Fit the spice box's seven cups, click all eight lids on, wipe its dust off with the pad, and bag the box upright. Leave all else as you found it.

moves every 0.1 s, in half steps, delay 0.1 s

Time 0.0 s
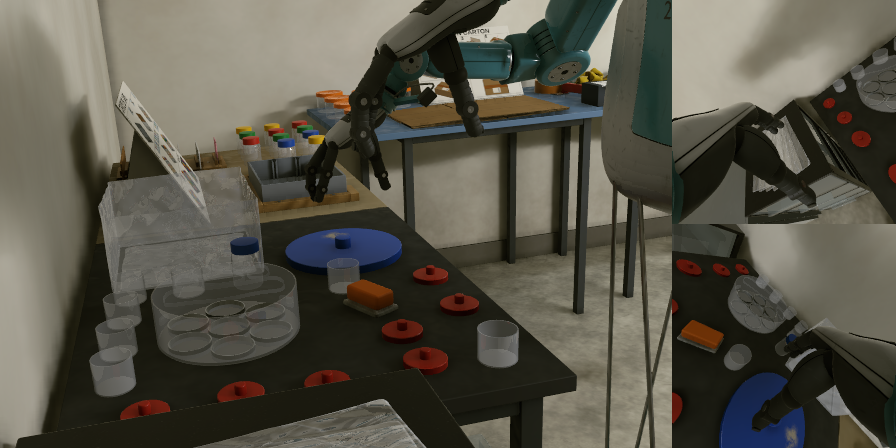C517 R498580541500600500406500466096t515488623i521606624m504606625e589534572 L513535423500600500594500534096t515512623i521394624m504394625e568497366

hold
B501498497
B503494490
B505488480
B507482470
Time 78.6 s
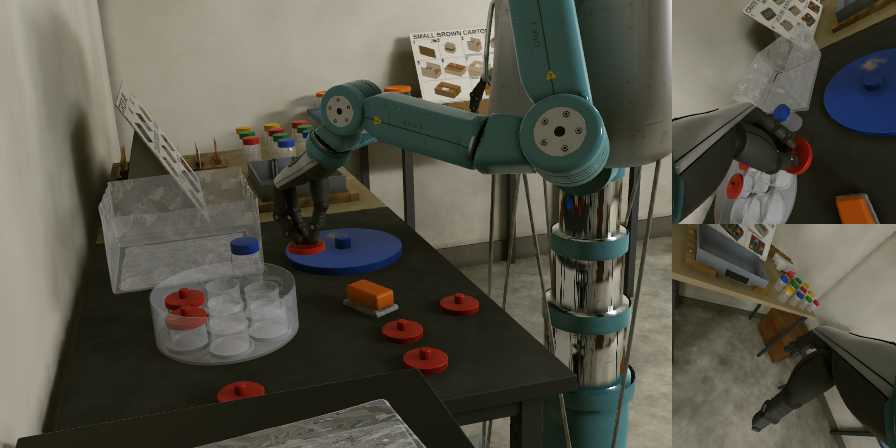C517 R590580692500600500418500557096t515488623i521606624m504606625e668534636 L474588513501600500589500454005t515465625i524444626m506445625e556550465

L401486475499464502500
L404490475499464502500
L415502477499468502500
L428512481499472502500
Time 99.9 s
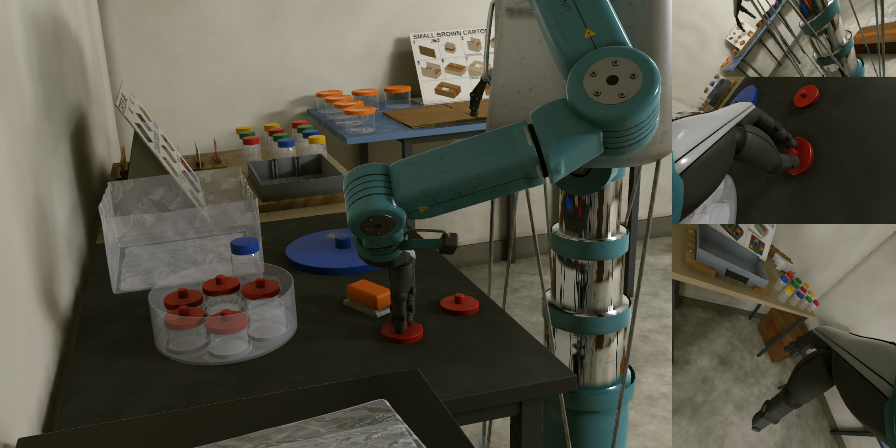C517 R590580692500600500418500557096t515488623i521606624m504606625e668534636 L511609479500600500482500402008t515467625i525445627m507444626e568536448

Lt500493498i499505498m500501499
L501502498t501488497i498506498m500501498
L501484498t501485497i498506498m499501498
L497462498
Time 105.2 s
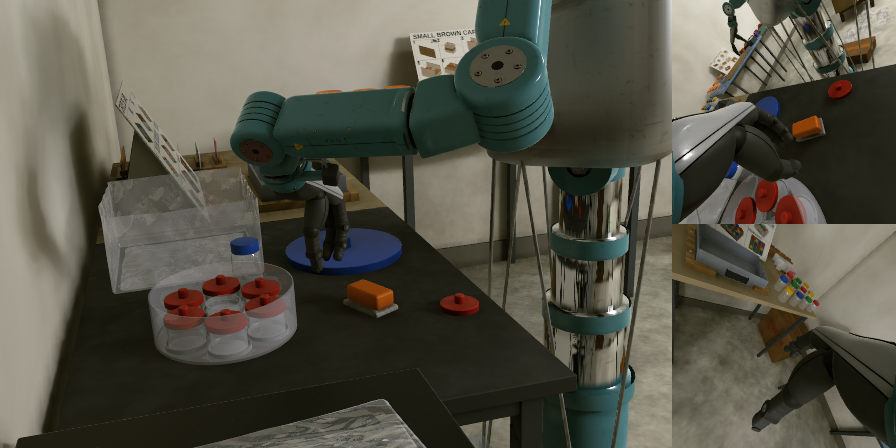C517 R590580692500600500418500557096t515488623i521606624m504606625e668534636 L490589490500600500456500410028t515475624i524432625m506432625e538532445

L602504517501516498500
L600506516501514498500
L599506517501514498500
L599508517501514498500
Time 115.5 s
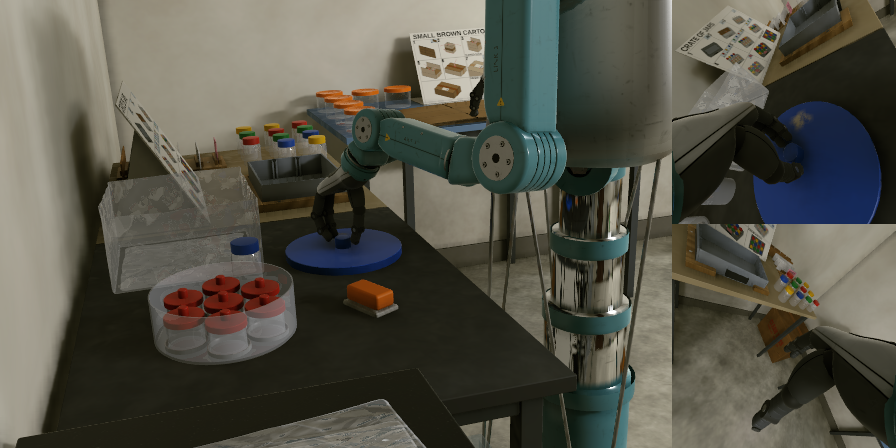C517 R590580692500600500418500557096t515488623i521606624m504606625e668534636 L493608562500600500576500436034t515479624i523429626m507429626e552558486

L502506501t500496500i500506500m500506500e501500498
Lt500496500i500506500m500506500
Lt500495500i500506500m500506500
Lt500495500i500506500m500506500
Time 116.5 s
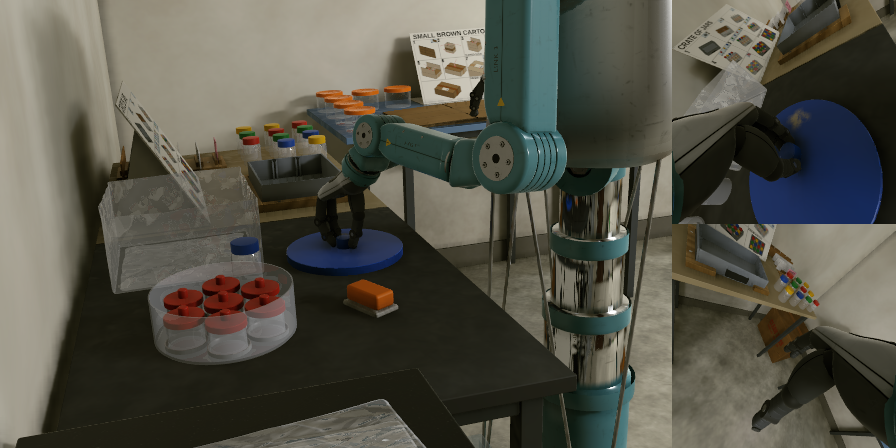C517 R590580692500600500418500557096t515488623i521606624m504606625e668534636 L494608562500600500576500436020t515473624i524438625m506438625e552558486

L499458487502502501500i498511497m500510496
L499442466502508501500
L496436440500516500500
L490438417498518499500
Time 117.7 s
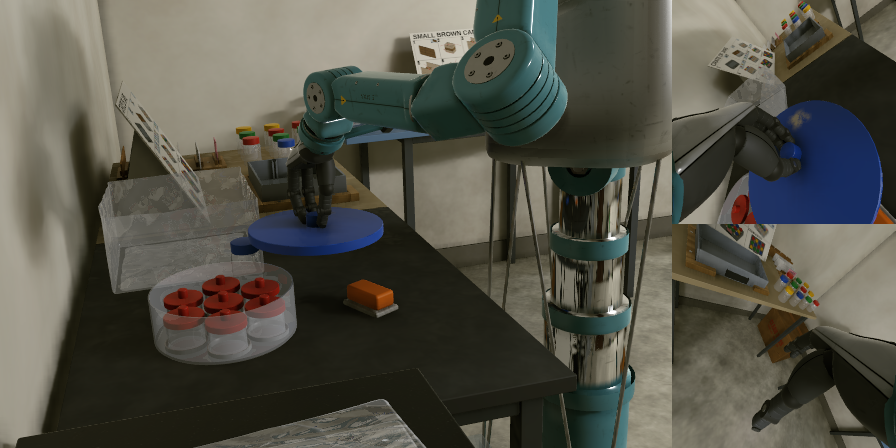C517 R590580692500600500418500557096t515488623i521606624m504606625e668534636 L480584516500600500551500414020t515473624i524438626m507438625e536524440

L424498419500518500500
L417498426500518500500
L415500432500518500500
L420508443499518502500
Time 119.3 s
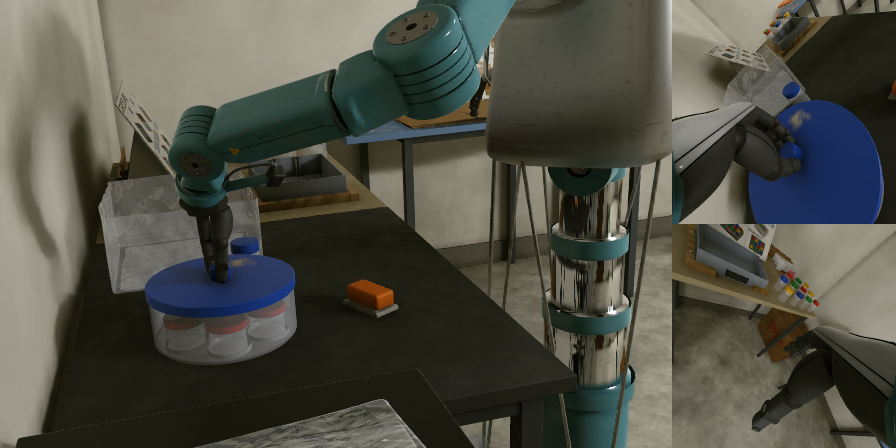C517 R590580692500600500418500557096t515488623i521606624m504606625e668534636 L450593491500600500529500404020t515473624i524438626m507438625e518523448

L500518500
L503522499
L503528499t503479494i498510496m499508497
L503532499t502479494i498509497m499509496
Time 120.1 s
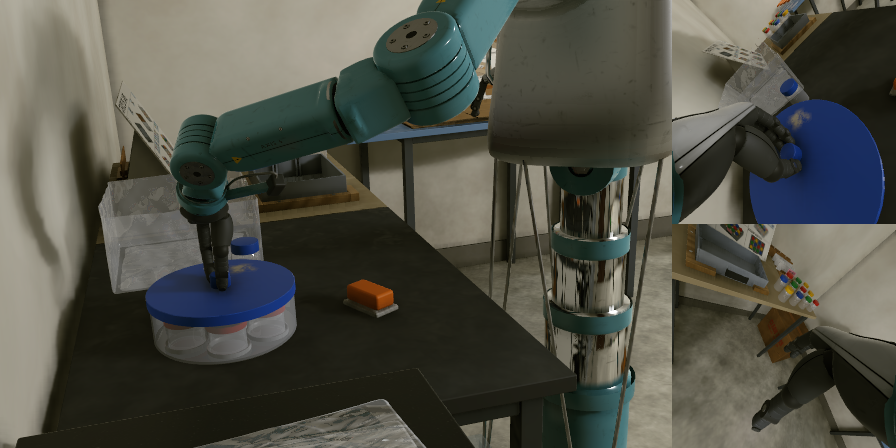C517 R591581693500600500418500557096t515488623i521606624m504606625e668534636 L450594492500600499529500404020t515474624i524440625m506440625e517524449

L504506498
L501504498
L501504498502500501500
hold
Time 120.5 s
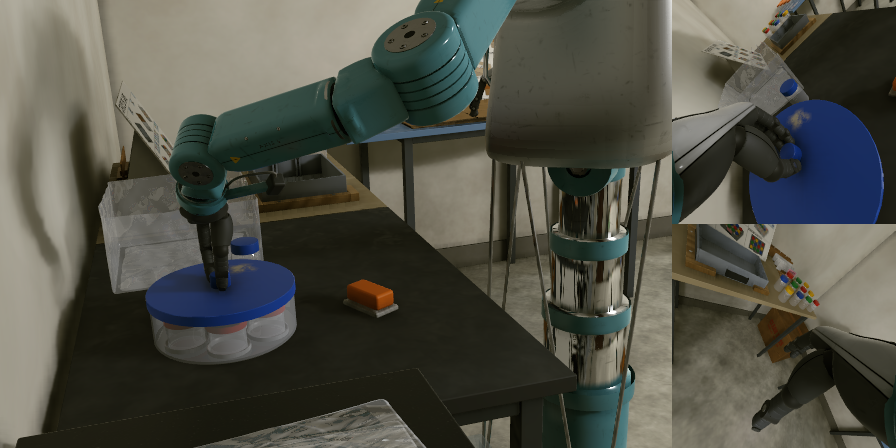C517 R590580692500600500418500557096t515488623i521606624m504606625e668534636 L450594491500600500529500404020t515474624i524439625m506440625e518524448

hold
Lt501484496i499507498m500507497
L500502500t500495499i500503499m500502499
Lt500501500i500499500m500499500
Lt500501500m500499500
Lt500502500i500498500m500498500
L503498499t500502500i500497500m500498500
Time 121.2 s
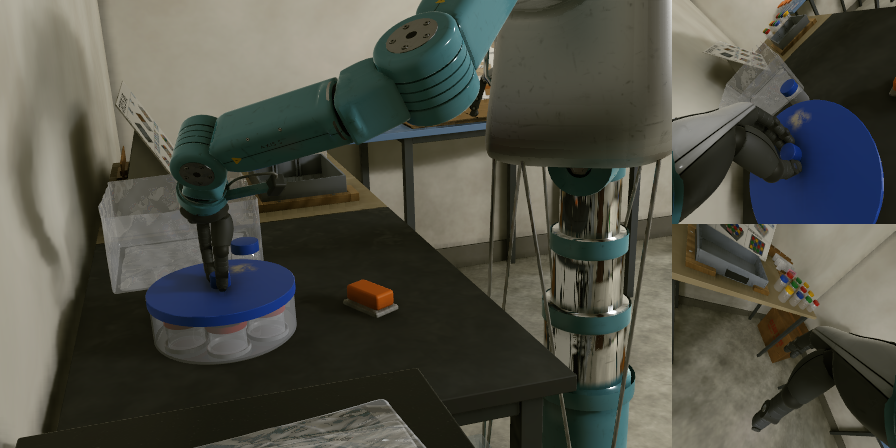C517 R590580692500600500418500557096t515488623i521606624m504606625e668534636 L450594491500600500529500404023t515476624i524437625m506437625e518524448

L503480499t500505500i500492500m500492500
L509460501500496500500t500510500i500487500m500486500
L536452507500490500500t500514500i500484500m500482500
L568458516500486500500t500516500i500482500m500482500
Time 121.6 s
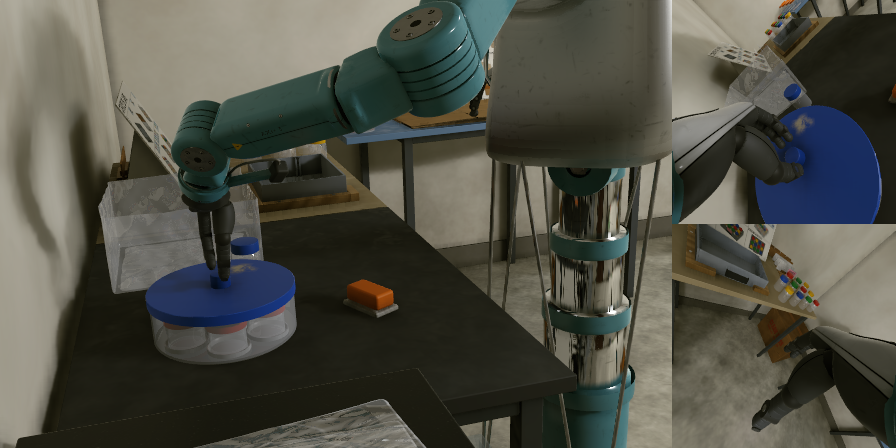C517 R590580692500600500418500557096t515488623i521606624m504606625e668534636 L452589492500600500531500405040t515483624i524427625m506427625e519521446

L593478523500482500500t500517500i500482500m500483500
L603496525501480498500t500511500m500488500
L609510524501480498500t500505500
L609516524500480500500
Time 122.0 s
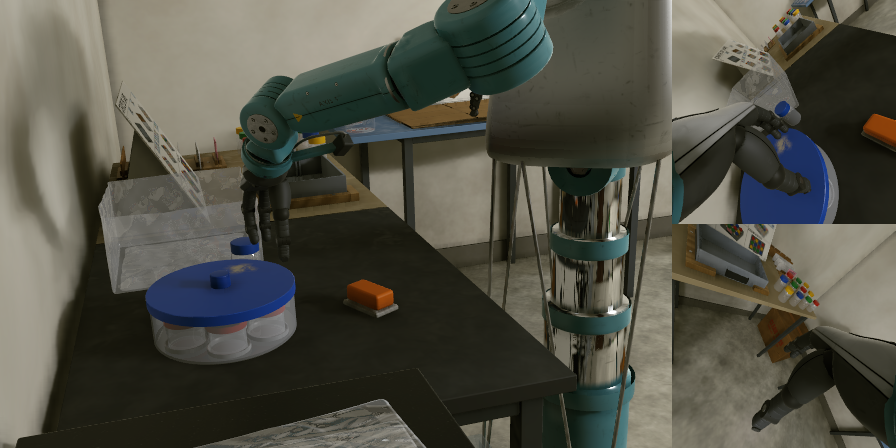C517 R590580692500600500418500557096t515488623i521606624m504606625e668534636 L474586497500600500545500411078t515500625i524407626m506407626e538515435

L609520524500480500500
L604524524501480498500
L591532522501482498500
L573538517500486500500
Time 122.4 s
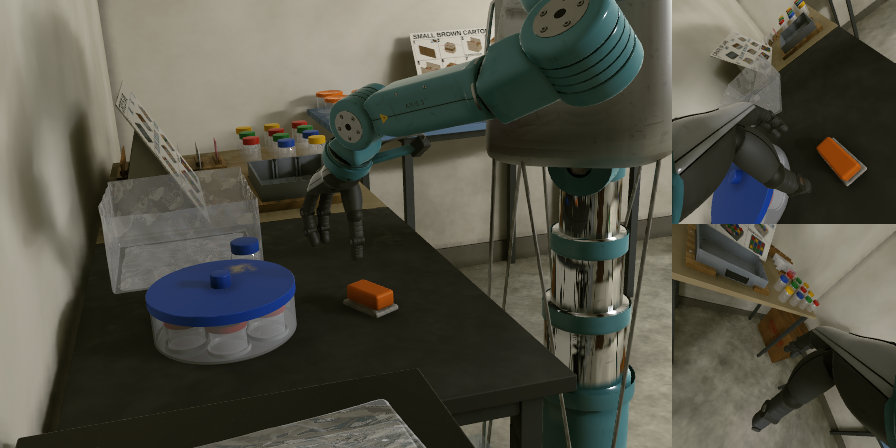C517 R590580692500600500418500557096t515488623i521606624m504606625e668534636 L496591502500600500558500418079t515500625i524407626m506406625e559521436

L544540513500490500500
L520536506500494500500
L504522501
hold
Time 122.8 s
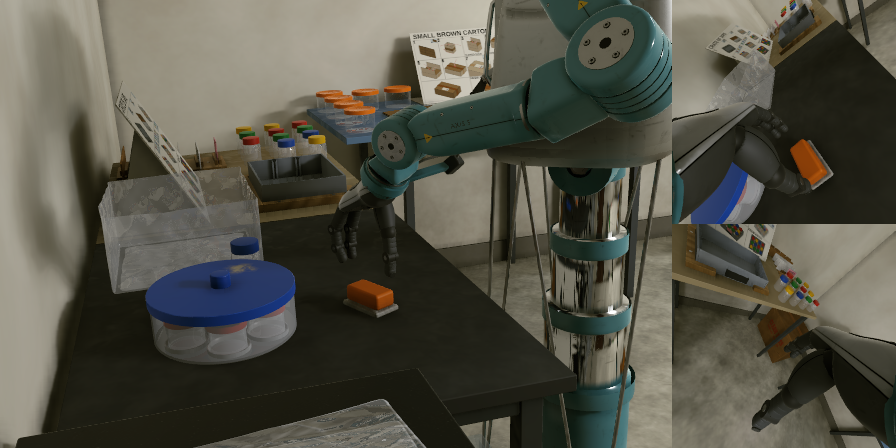C517 R590580692500600500418500557096t515488623i521606624m504606625e668534636 L502597503499600500562500422079t515500625i524407626m506406625e567525439

hold
L500500500
L500506500t500498500i500502500m500503500
L500532500t500496500i500504500m500505500
L500556500i500504500
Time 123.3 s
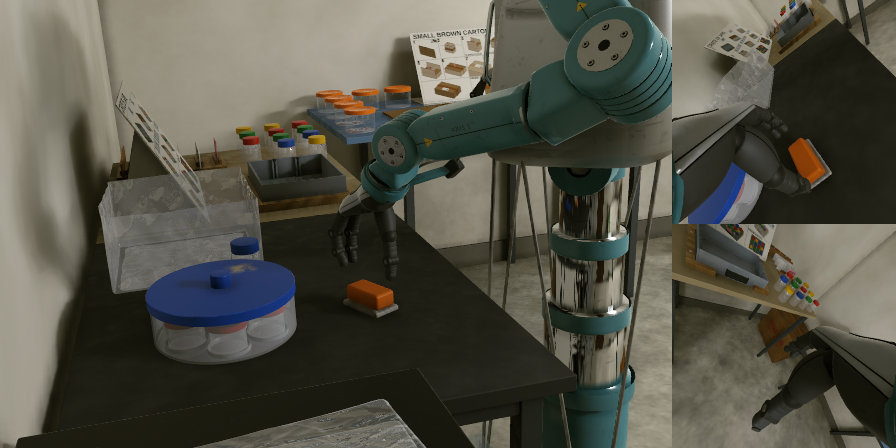C517 R590580692500600500418500557096t515488623i521606624m504606625e668534636 L502600503500600500562500421075t515499625i524409626m506409625e567526440

L500554500t500496500i500504500m500505500e498526518
L500538500t500496500i500504500m500505500
L500518500t500496500i500504500m500505500
Lt500496500i500505500m500505500
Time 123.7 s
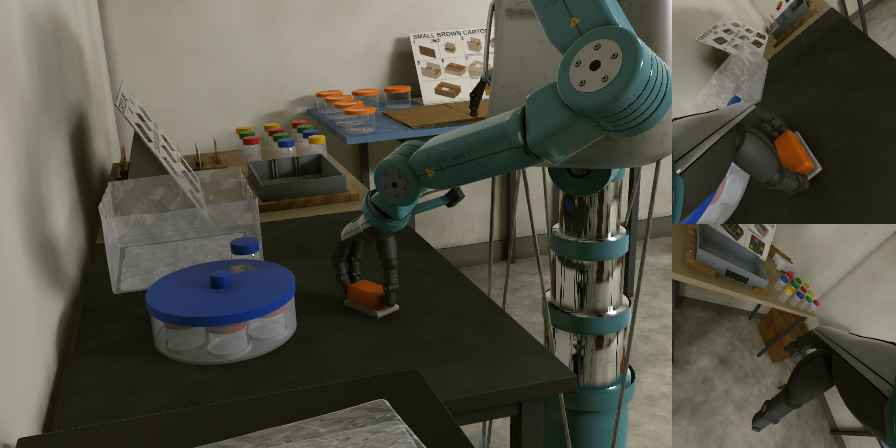C517 R590580692500600500418500557096t515488623i521606624m504606625e668534636 L502609503500600500562500421067t515495625i524413626m506414626e566530442

Lt500501500i499500500m500499500
Lt500493500i499503500m500503499
Lt501485500i499506500m500507499
Lt501478499i500509500m500510499
Lt501480499i500509500m500510499
L500498500t501479498i499510499m500511498
L497480501
L493456500
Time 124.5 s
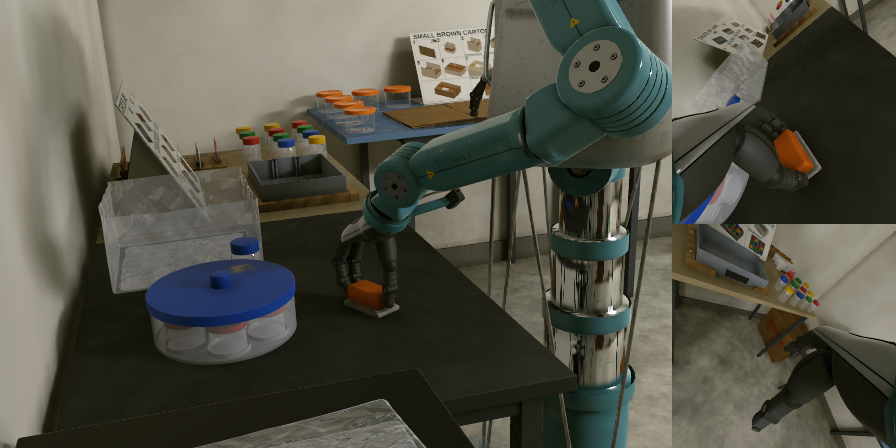C517 R590580692500600500418500557096t515488623i521606624m504606625e668534636 L502608503500600500562500421063t515493625i524415625m506415625e566530442

L478434497
L462422496
L440420496
L426426496
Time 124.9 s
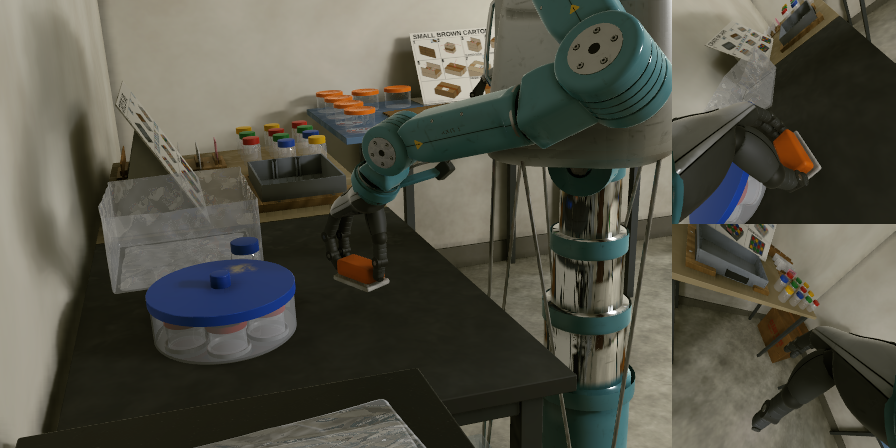C517 R590580692500600500418500557096t515488623i521606624m504606625e668534636 L497596503500600500562500421063t515493625i523415625m506415625e563526439

L410442495
L401460494
L403476494500498500500
L415490494
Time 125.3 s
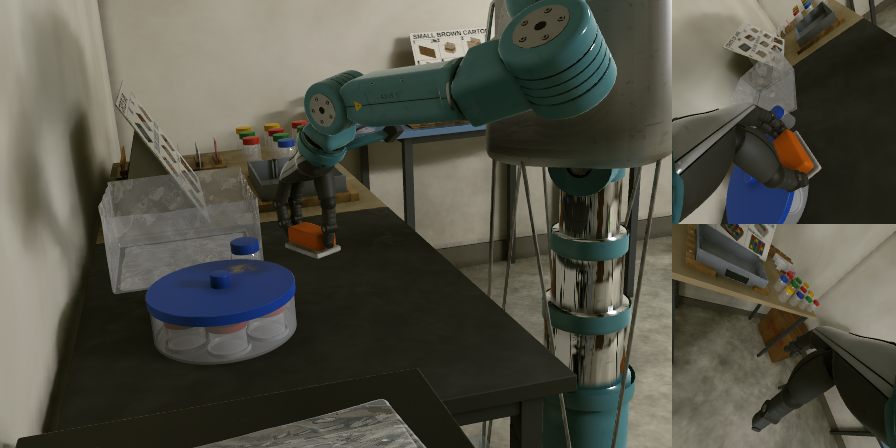C517 R590580692500600500418500557096t515488623i521606624m504606625e668534636 L477583502500600500562500421063t515493625i523415625m506415625e542521437

L445508497
L472520498
L491516499t500480498i500510500
hold
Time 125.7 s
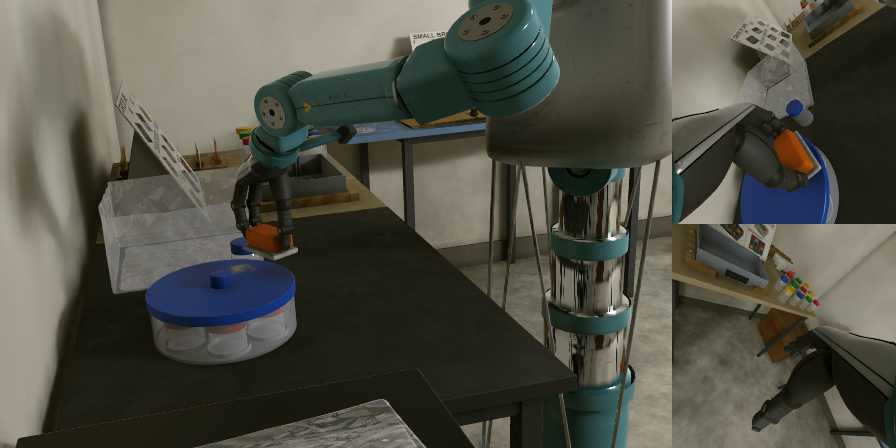C517 R590580692500600500418500557096t515488623i521606624m504606625e668534636 L467584501500600500562500422063t515493625i523415625m506415625e536521438

hold
L500518500
L499534502
L499536502
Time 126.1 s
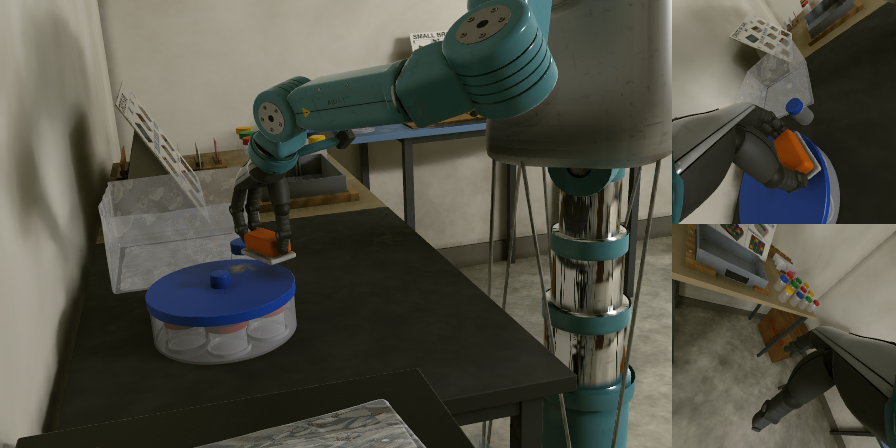C517 R590580692500600500418500557096t515488623i521606624m504606625e668534636 L466586501500600500562500422063t515493624i524415625m506415625e535522439

L499526502
L488514504
L472504510
L453504517
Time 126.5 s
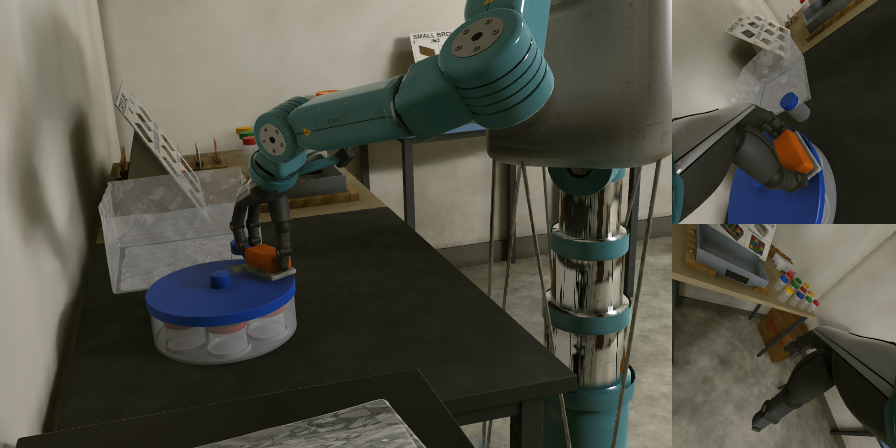C517 R590580692500600500418500557096t515488623i521606624m504606625e668534636 L465592502500600500562500422063t515494624i524416625m506416625e534524441

L439504524
L432504527e448522542
L433504525
L448504521
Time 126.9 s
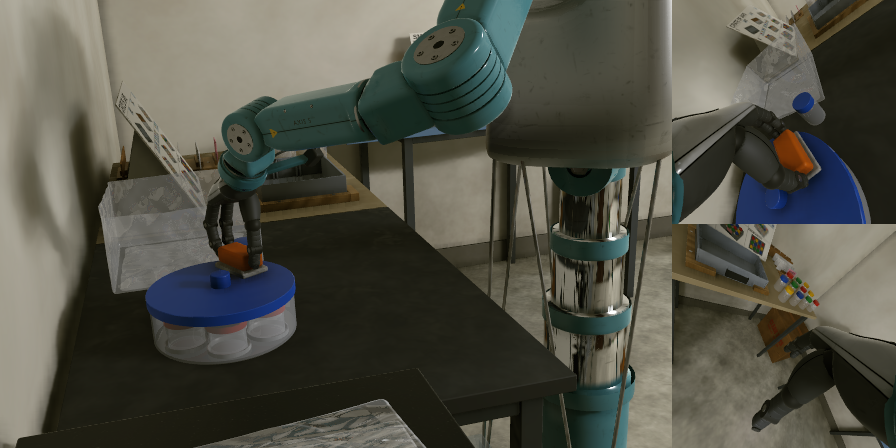C517 R590580692500600500418500557096t515488623i521606624m504606625e668534636 L453592506500600500562500422063t515494624i524416626m506416625e524527447

L464504515
L493504503
L520504492
L547504480
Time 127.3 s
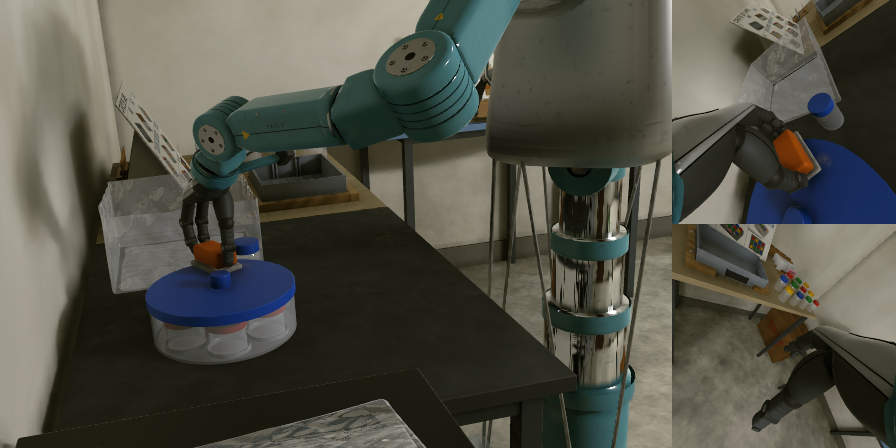C517 R590580692500600500418500557096t515488623i521606624m504606625e668534636 L446591509500600500562500422063t515493624i524416626m506416625e519529452

L563504474
L569504471
L569504471
L558504478
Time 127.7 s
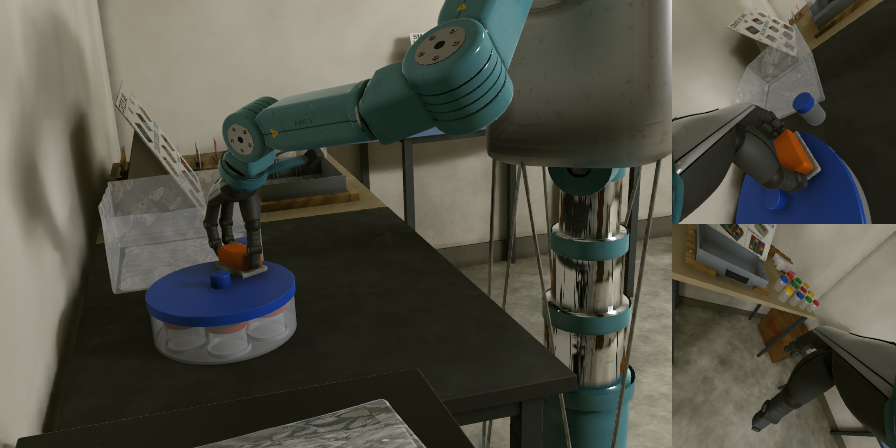C517 R590580692500600500418500557096t515488623i521606624m504606625e668534636 L459591504499600500562501422063t514493624i524416626m506416625e530525443

L539504485
L509504497
L482504505t503479499m499510499
L456504516
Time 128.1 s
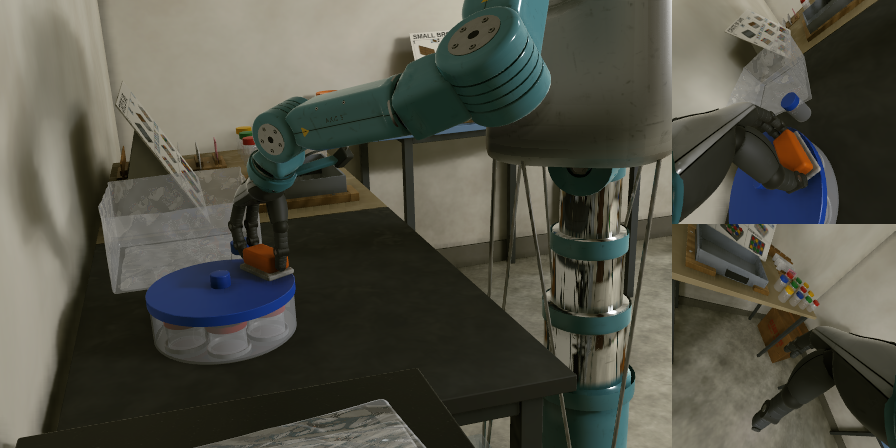C517 R590580692500600500418500557096t515488623i521606624m504606625e668534636 L464592502499600500562500422063t514493624i524416626m506416625e532524441

L439504524
L432504527
L433504525
L446504520
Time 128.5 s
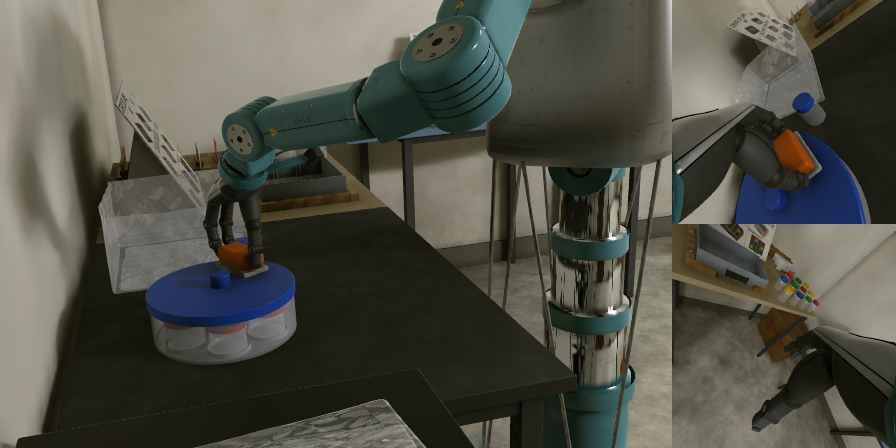C517 R590580692500600500418500557096t515488623i521606624m504606625e668534636 L452591507500600500562500422063t516494625i524416626m506416625e521527449

L462502513t500478498
L483486508
L503470502
L535462497
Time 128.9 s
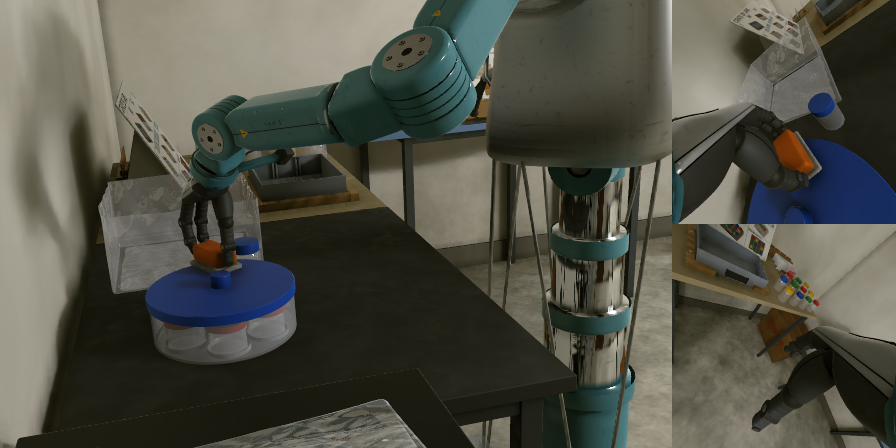C517 R590580692500600500418500557096t515488623i521606624m504606625e668534636 L445591509500600500562500422063t516493624i524416626m506416625e518528452

L567468494
L586482490e559482455
L596496489e573494462
L601502488e581498468
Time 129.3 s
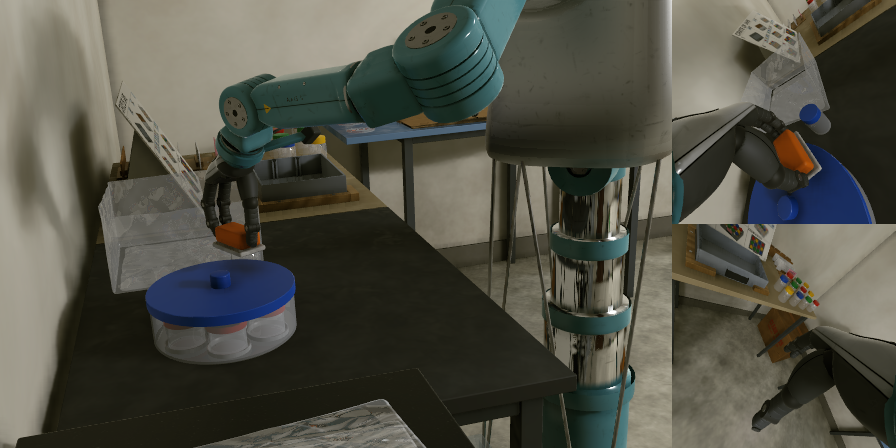C517 R590580692500600500418500557096t515488623i521606624m504606625e668534636 L457584508499600500562500422063t515493624i524415626m506416625e525523443

L601504488e585500473
L601510488
L598520490
L592536491
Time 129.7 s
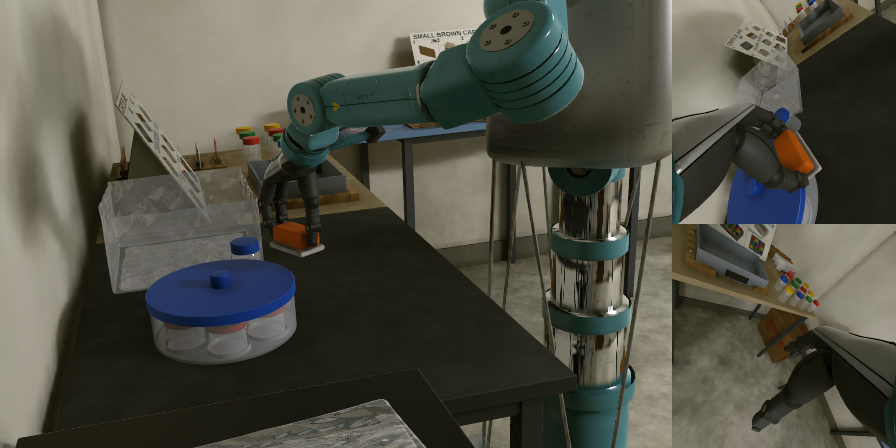C517 R590580692500600500418500557096t515488623i521606624m504606625e668535636 L479585506499600500562500422063t515493624i524415626m506416625e544523437

L583550490t500479498
L570554491
L557552494
L535542497
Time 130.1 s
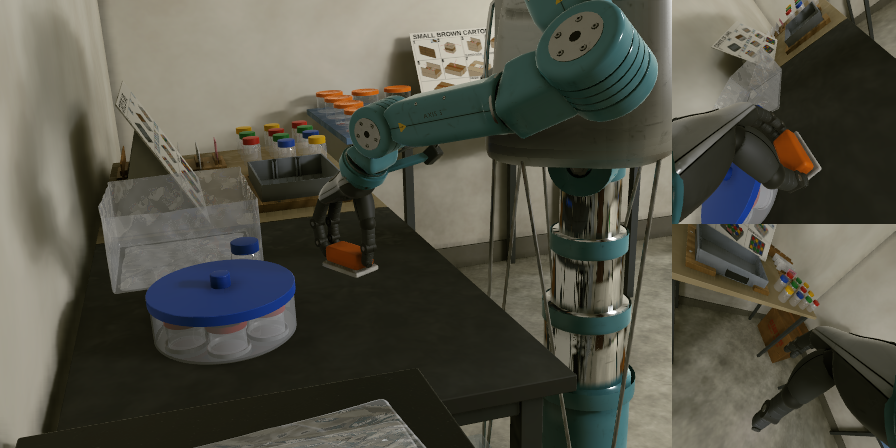C517 R590580692500600500418500557096t515488623i521606624m504606625e668534636 L498596503499600500563500422063t515493624i524415626m506416625e563524438

L518532498
L507516500
L503506499
hold
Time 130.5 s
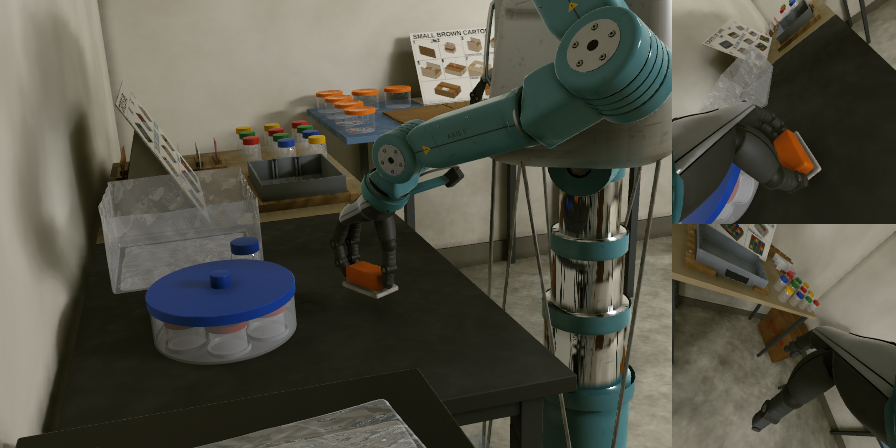C517 R590580692500600500418500557096t515488623i521606624m504606625e668534636 L502601503500600500562500422063t515493624i524415626m506416625e565525439

hold
L500518500
L500536500
L500536500
L500524500
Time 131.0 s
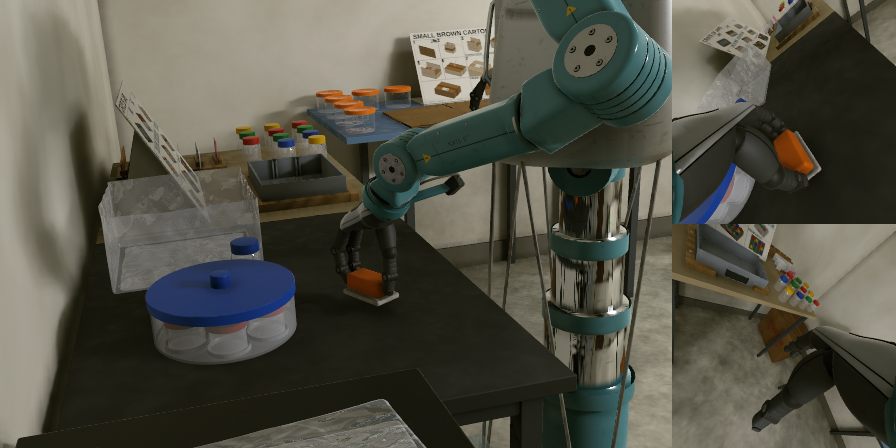C517 R590580692500600500418500557096t515488623i521606624m504606625e668534636 L502605503500600500562500422063t515493624i524415626m506416625e564527440

L500514500
L500508500
hold
hold
